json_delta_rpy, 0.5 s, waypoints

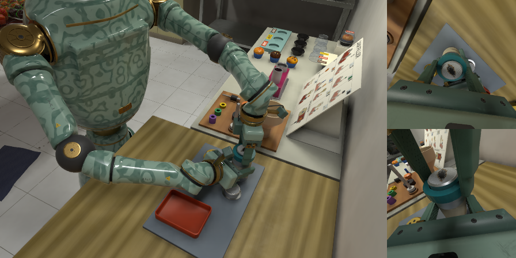R 623 62 60, 24 91 -33, 97 -26 -1, 57. L 621 55 115, 0 -1 -100, 64 -77 1, 65. Base. Camera 846 -494 692, -45 60 -66, 77 64 5

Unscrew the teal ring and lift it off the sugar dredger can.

{"right": {"position": {"x": 0.3, "y": 0.2, "z": -0.1}, "rotation": {"roll": -0.1, "pitch": 0.1, "yaw": 0.0}, "grip": 0.45}, "left": {"position": {"x": -0.2, "y": 0.3, "z": 3.1}, "rotation": {"roll": 0.0, "pitch": 0.7, "yaw": 45.4}, "grip": 0.52}}
